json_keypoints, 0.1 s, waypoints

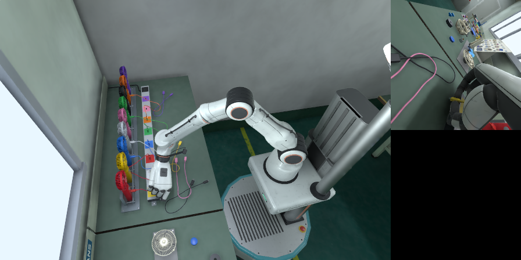R 675 -70 15, 37 2 -93, 6 100 5, 1, tips 25 51 154, 26 82 156, 9 63 90, -15 59 81, -31 59 73. Base. Camera 615 476 1137, -15 -62 -77, -97 25 -1
{"arm": {"points": [630.6, -72.2, 126.9, 674.0, -80.2, 14.8, 675.3, -59.2, 15.8], "thumb": [25.4, 50.6, 153.8], "index": [25.9, 82.2, 156.3], "middle": [9.4, 63.5, 90.4], "ring": [-14.5, 59.0, 80.9], "little": [-31.1, 58.8, 73.3]}, "base": [0.0, 0.0, 0.000]}

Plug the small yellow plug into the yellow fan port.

{"arm": {"points": [623.3, -73.1, 125.2, 667.4, -80.7, 13.4, 668.5, -60.8, 14.3], "thumb": [24.8, 53.1, 153.3], "index": [26.1, 78.8, 154.5], "middle": [9.4, 63.5, 90.1], "ring": [-14.8, 59.3, 80.6], "little": [-30.6, 58.8, 73.1]}, "base": [0.0, 0.6, 0.000]}
